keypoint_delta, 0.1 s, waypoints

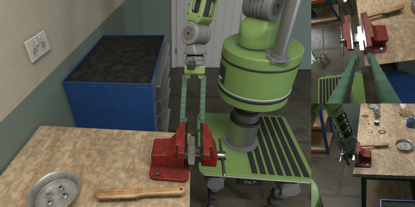R 105 566 642, -5 92 -38, -99 0 14, 35. Camera 646, -3 58 81, 100 5 0

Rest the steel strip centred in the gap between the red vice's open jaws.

R501449505503507517503508517
